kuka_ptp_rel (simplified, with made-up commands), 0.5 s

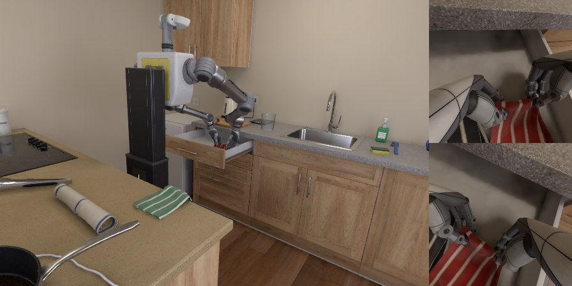R joints 56 26 -82 66 78 -58 60, 609 -86 813, -64 23 -73, 75 -3 -66, 0, tips 17 42 134, 25 58 135, 6 58 135, -11 53 132. L joints 46 20 -64 63 73 -54 59, 607 3 806, -57 -53 -62, -75 3 66, 0, tips 18 -44 133, 25 -59 135, 7 -59 135, -11 -54 132. Torso joints 894. Base. Camera -1019 -1088 1400, 79 55 -28, 58 -82 4

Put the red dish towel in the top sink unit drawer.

R: PTP_REL {A1 0.46, A2 -4.32, A3 1.20, A4 -9.97, A5 1.53, A6 1.42, A7 -6.42}
L: PTP_REL {A1 2.67, A2 -4.67, A3 1.19, A4 -11.45, A5 2.97, A6 1.54, A7 -8.01}
L: SET_thumb({thumb_x 0.0, thumb_y -0.1, thumb_z -0.9})
